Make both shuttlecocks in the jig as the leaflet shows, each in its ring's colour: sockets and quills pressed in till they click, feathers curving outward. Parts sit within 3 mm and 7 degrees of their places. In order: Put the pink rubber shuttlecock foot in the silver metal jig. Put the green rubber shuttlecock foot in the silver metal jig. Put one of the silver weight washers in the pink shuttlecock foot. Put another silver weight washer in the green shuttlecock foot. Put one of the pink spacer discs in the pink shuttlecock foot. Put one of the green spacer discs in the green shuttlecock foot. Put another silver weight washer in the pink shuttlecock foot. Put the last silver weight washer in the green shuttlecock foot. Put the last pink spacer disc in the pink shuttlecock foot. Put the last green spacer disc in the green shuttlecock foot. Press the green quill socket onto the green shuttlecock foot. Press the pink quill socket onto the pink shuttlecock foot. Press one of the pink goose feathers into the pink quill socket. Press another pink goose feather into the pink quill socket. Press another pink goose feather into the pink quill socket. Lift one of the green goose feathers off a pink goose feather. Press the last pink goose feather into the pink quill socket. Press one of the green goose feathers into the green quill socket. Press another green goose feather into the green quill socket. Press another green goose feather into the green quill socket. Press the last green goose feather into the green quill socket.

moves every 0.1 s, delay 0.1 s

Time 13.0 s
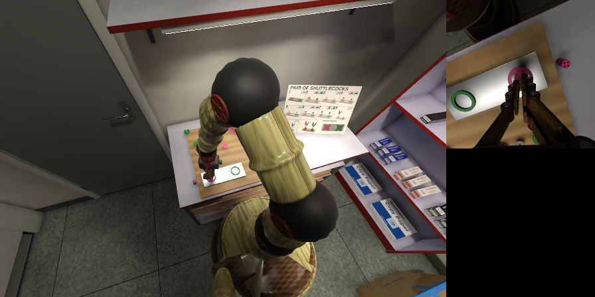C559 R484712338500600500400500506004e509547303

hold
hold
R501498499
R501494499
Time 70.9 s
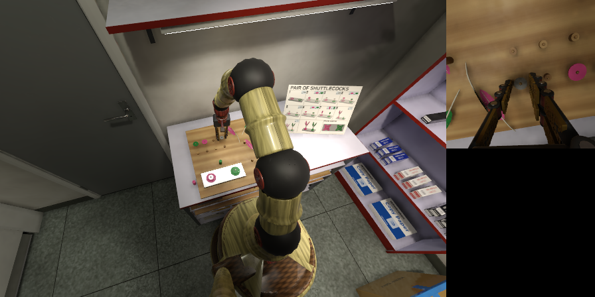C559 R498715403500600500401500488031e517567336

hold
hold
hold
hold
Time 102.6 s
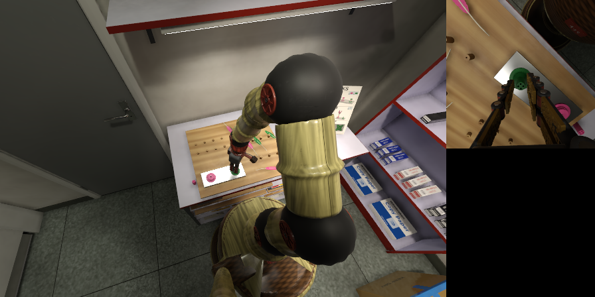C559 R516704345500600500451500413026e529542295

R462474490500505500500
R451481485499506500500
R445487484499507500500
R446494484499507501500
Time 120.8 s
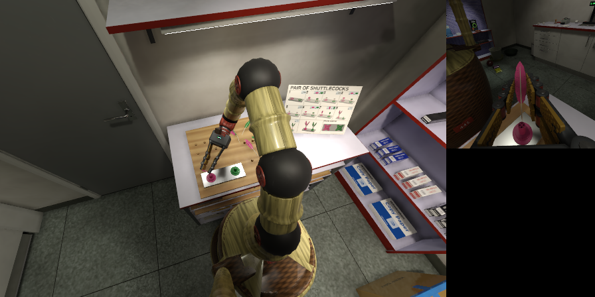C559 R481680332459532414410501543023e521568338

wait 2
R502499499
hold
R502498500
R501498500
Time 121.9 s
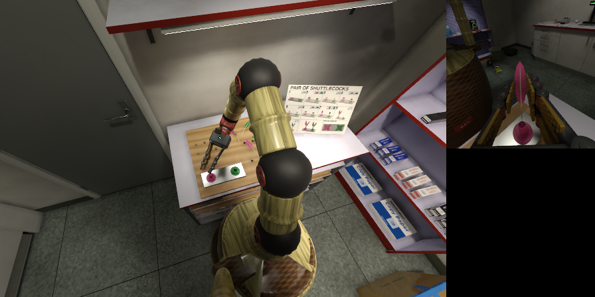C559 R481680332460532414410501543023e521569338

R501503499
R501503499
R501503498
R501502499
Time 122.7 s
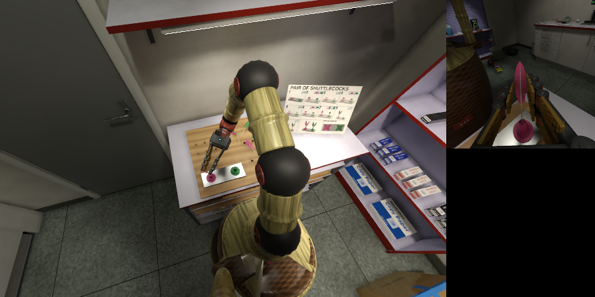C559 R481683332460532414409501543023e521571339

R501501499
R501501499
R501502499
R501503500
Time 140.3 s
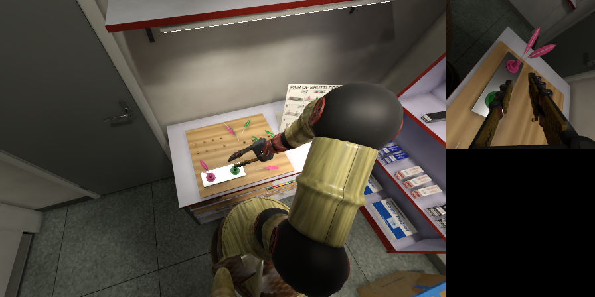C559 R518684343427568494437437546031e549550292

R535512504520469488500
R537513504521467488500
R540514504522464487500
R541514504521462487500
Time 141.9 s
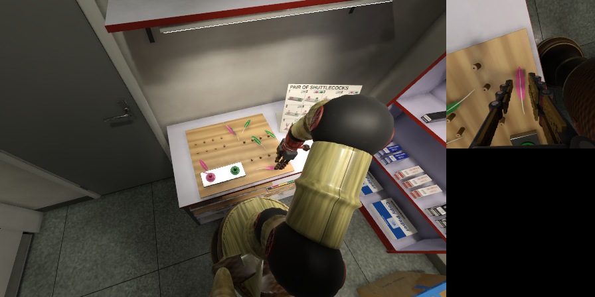C559 R575708351498600500507500400031e552557293

R500509498
R499503499
hold
hold
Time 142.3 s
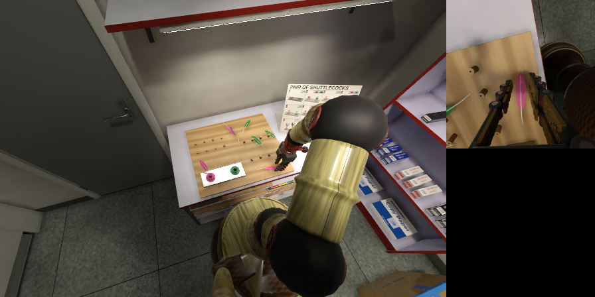C559 R576712351499600500509500400031e552558295

hold
hold
hold
R499499499
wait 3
R499498499500499500483
hold
hold
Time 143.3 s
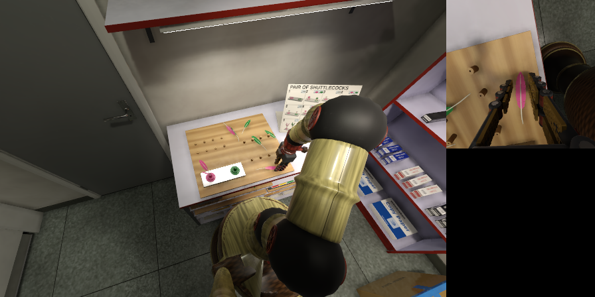C559 R576712351499600500510500401031e552558295

R500499498
hold
hold
hold
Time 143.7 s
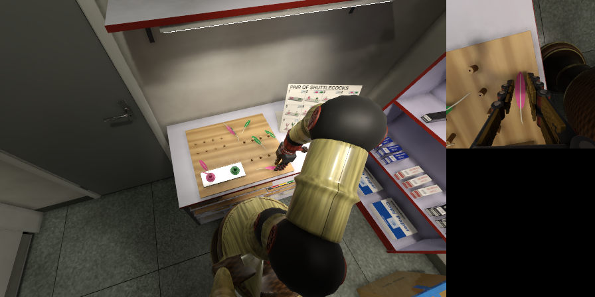C559 R576712351499600500510500401018e552558295

hold
R498498499500500501500
R495499499500500503500
R491500498500500506500
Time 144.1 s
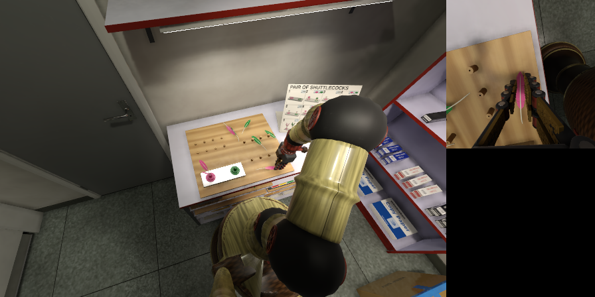C559 R575712351498600500510500401014e552558295

R487501497499500508500
R488502497499500508500
R493502498
R498503499500500502500
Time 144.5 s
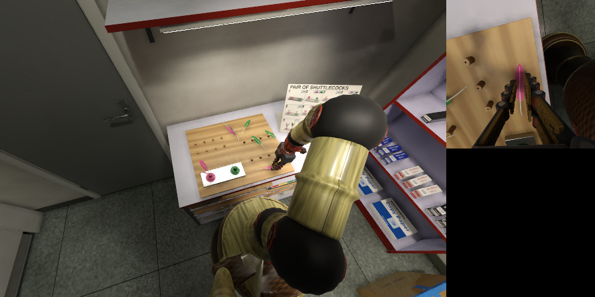C559 R571713350489599499510500401014e554559296

R499502499
R499502499
R499501499
R500501499
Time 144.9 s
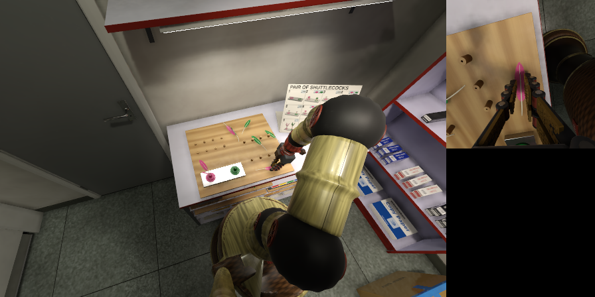C559 R570715351488599499510500401014e554560297

hold
R500499499
Re497503495
R502497499500500498517
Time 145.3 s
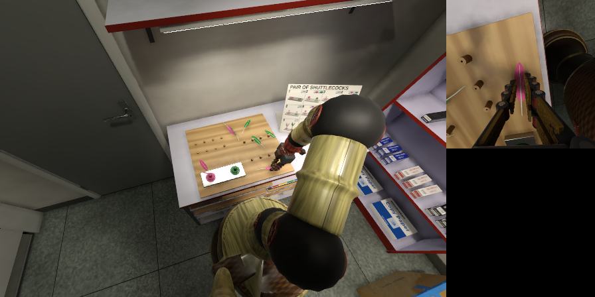C559 R571715351488599499510500401014e554560297

R507494499501500495500
R511492500501500493500
R512492500501500492500
R509494500501500493500
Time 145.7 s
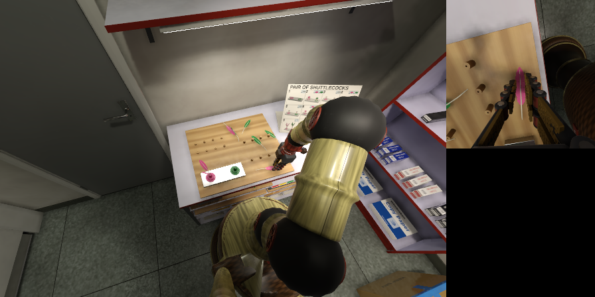C559 R574713351496600500510500401024e553559295

R505496500
hold
hold
hold
hold
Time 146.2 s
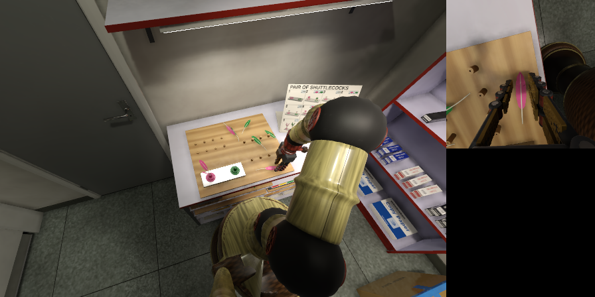C559 R576712351499600500510500401031e552559294

hold
R500502499
R500505499500500499500
R500508499
R499508499
R499506498
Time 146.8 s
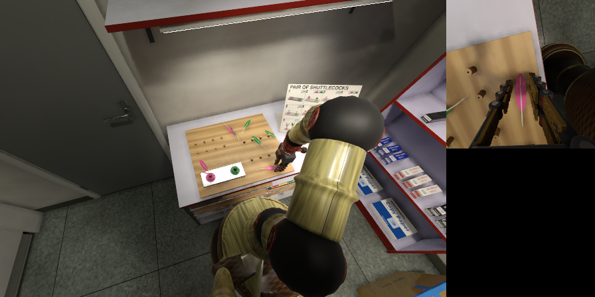C559 R576715351500600500510500401031e553560296

R500502499
hold
R500500499
hold
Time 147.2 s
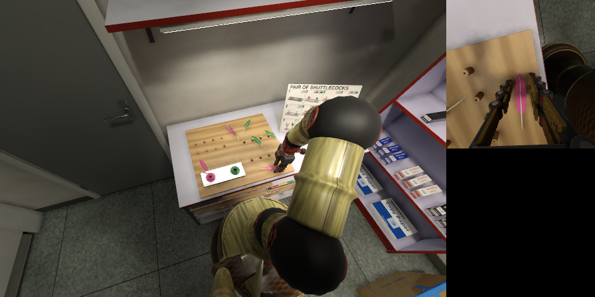C559 R576716351500600500510500401031e553561297

R500500499500500500490
R500500499500500500490
R500500499500500500490
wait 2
R500500499500500500488
hold
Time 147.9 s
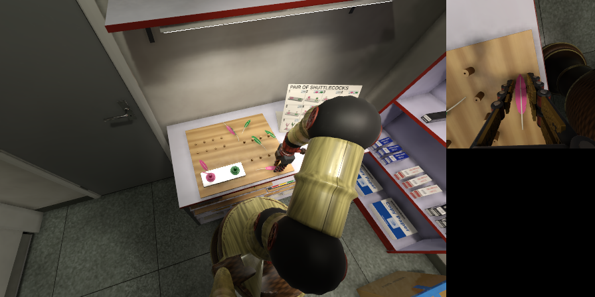C559 R576716351500600500510500401023e553561297

hold
R500499499500500500493
R500499499500500500504
hold
hold
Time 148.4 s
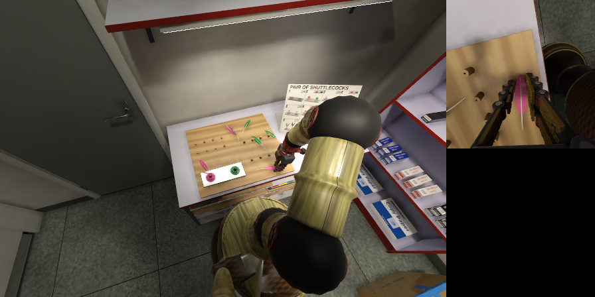C559 R576716351500600500510500401022e553561297

hold
hold
R500498499
R500496498
R500491499
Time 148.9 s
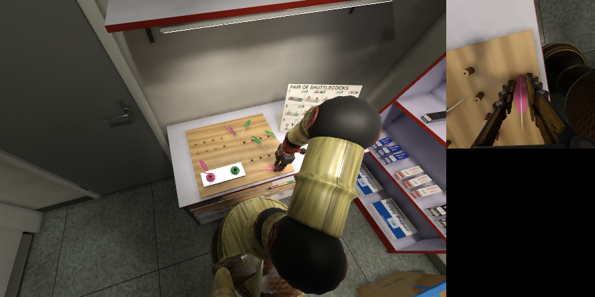C559 R576716351500600500510500401022e553561297

R500485499
R499483499
R499485498
R499489499
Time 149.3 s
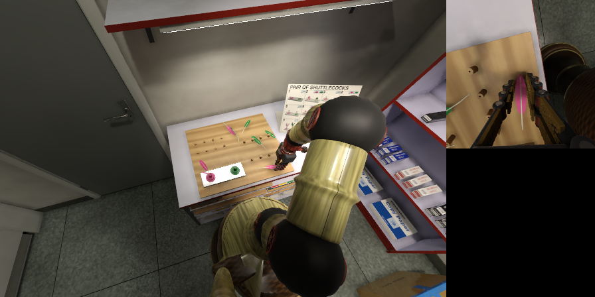C559 R576711351500600500510500401022e552558293

hold
hold
hold
hold
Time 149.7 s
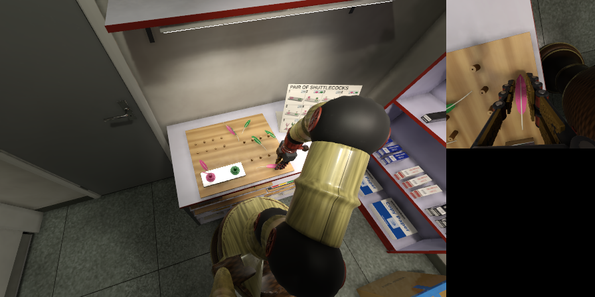C559 R576709351500600500510500401022e551557293

R498493498
R494486497498501500500
R482477495493503500500e489492495
R468472491487505499500e486493497
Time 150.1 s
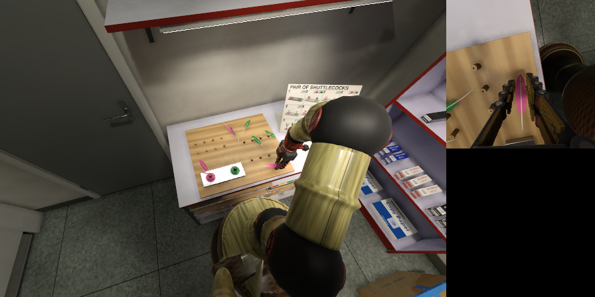C559 R574706351500600498509498400022e549555291

R454469488481506497500
R445469485478508494500
R442470485477509490500
R443471485478508486500
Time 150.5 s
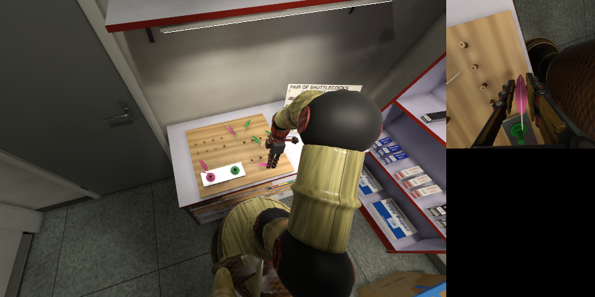C559 R555694346506596473498473404022e541552294

R443471485481508481500
R443470484484507477500
R446471485487505475500
R450474486491504474500
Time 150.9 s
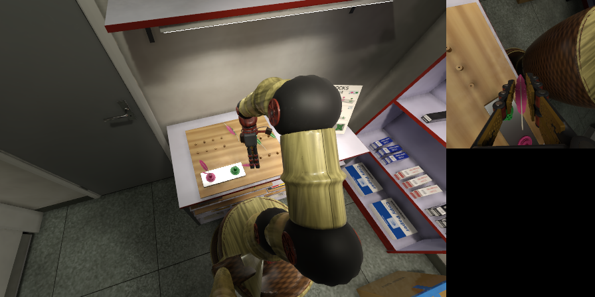C559 R532682340528582450478455414022e527553302

R452475487495503471500
R450473487499501468500
R447471487503499465500
R446471487506498463500
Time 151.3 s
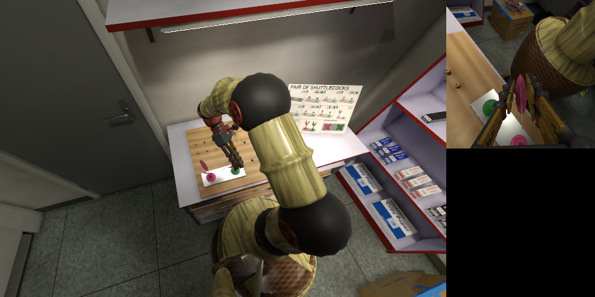C559 R512672335558561446459465416022e508559307

R451478488508497466500
R461487490509496472500
R475499493507497481500
R487510496505498488500
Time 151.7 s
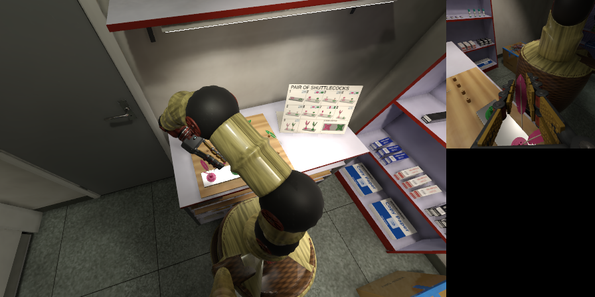C559 R494664332582536456455494411022e491568308

R496517498502500494500
R500519499
R501515499
R501509499
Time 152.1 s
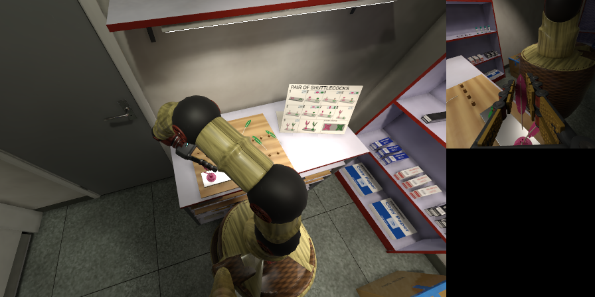C559 R491671331585530457455500411022e485574311

hold
hold
hold
hold
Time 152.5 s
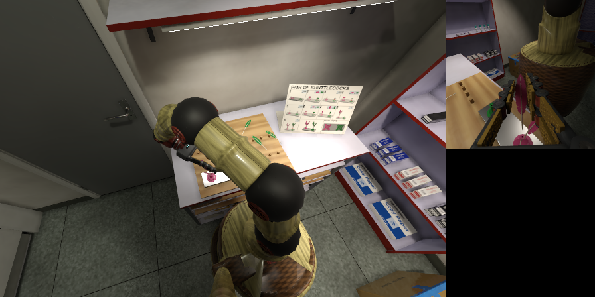C559 R491673331585531457455500411022e485575312

hold
R503499500
hold
hold
Re501505499
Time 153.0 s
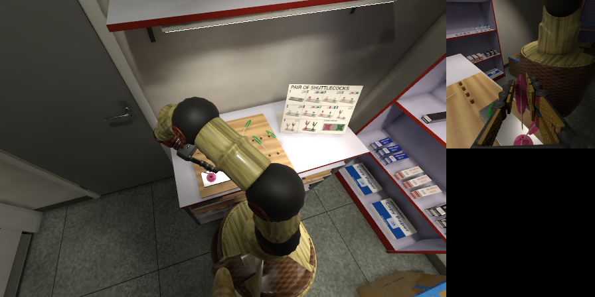C559 R492673331585531457455500411022e485575312

hold
hold
R500499500
R498500501
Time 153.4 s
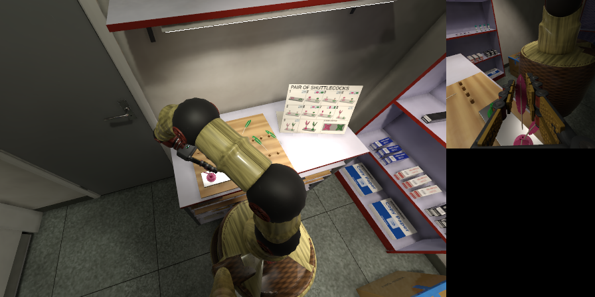C559 R492673331585531457455500411022e485575311

R497501502
R497501502
R497501501
R498501501
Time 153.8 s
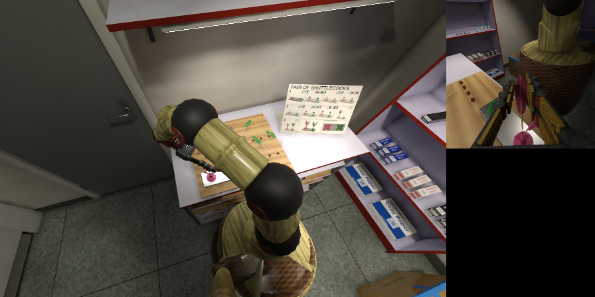C559 R490674332585531457455500411022e484577312

R499502500
R500503500
R501502499
R502501500
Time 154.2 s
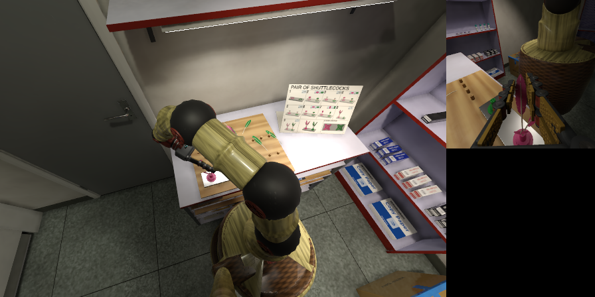C559 R489676332585531457455500411022e483578313

R502501499
R501501499
R501501499
R501501500
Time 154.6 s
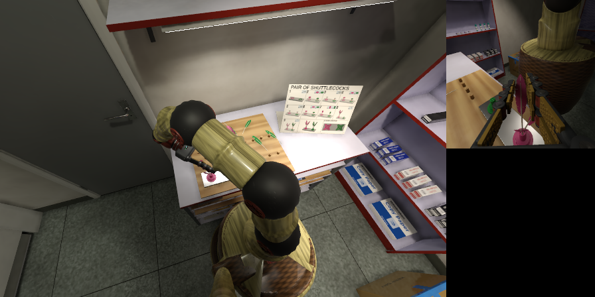C559 R489677332585531457455500411022e483578313

R502502500
R502502500
R502503499
R501503499
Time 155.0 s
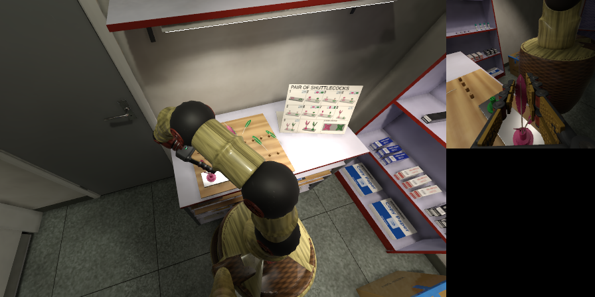C559 R489678333585531457455500411022e483579313

R501503499
R501503499
R502504499
R502504499
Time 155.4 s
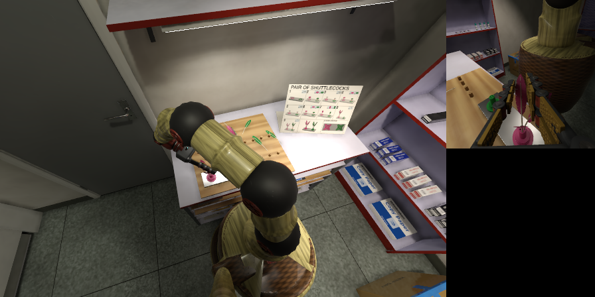C559 R489680332585531457455500411022e482581314

R502504500
R501498500
hold
hold
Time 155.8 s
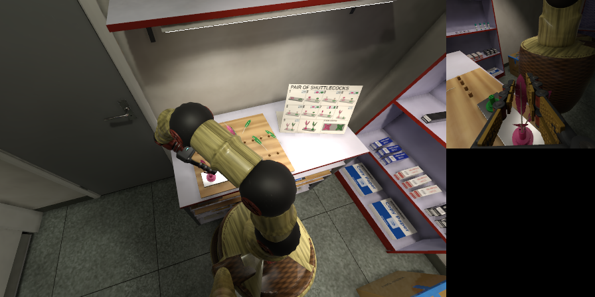C559 R489680333585531457455500411022e482581314

hold
hold
hold
R501499499501502501500
R501499499500504500510
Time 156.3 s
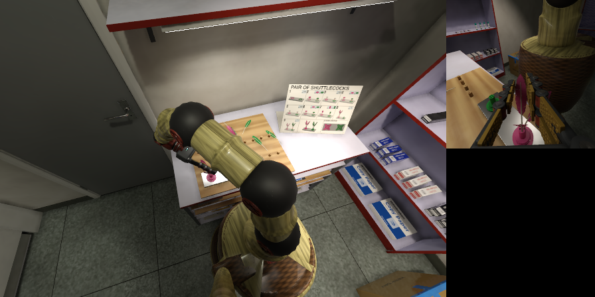C559 R489680332584531457454500411022e482580314

R501499499500504500506
hold
hold
hold
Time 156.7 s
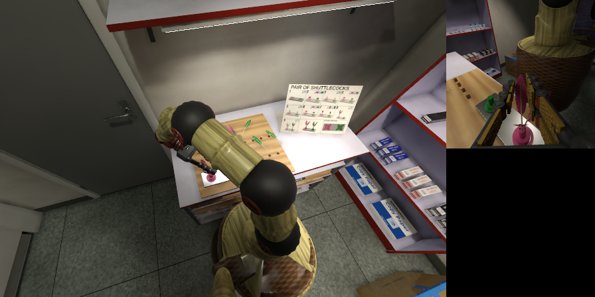C559 R489680332583531454451500413025e482581315

hold
R501498499
R501493499
R501487499
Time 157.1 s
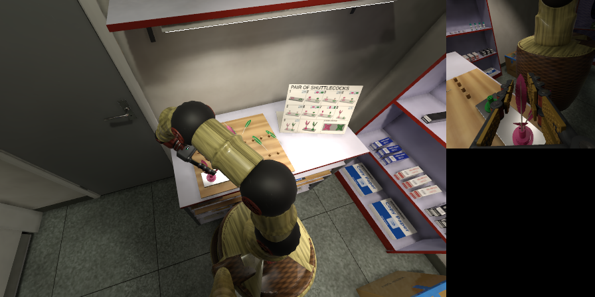C559 R489680332583531454451500413028e483580315

R502477500
R502470500501500500485
R503468502504502500500
R504474505508505499500
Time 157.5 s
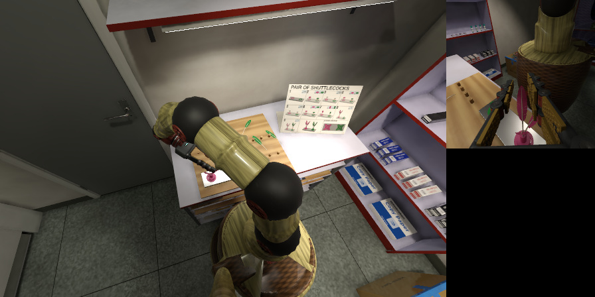C559 R489669332583532454450502413028e486573312

R508487513516511498500
R512500521525516496500
R515511527532522495500
R516515529535525494500
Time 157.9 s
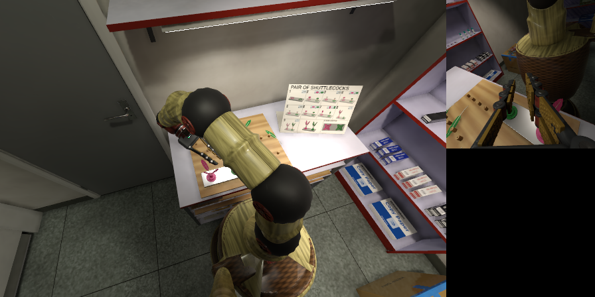C559 R493669340574544449434531431013e494569315

R517516528534527494500
R516515527533528494500
R515515527531529493500
R515514527530530493500
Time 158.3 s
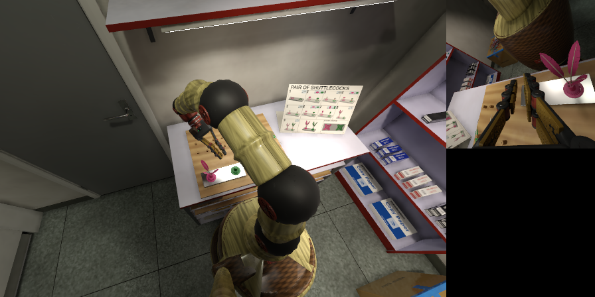C559 R499675352558562447421559483013e503568318

R515515527529532493500
R515515527528533493500
R514513525525532493500
R513512522522530494500
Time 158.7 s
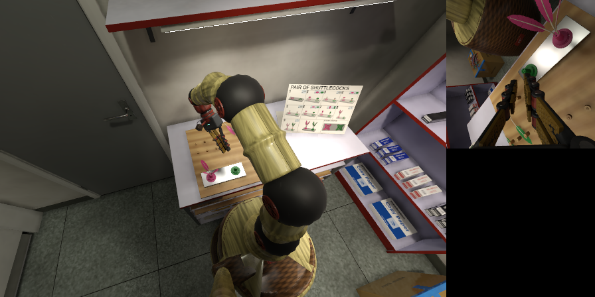C559 R504682363542576451434563541013e511567320

R512512522520530494500
R513512523520531494500
R514513525521535494500
R515513526522538495500
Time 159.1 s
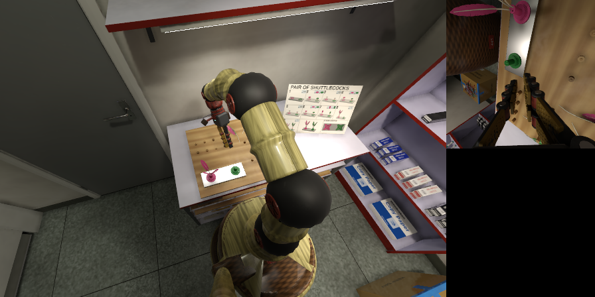C559 R509688373528586458467550580013e518566321

R515514526521539495500
R515514526519539495500
R514513526518539496500
R513513526517540497500
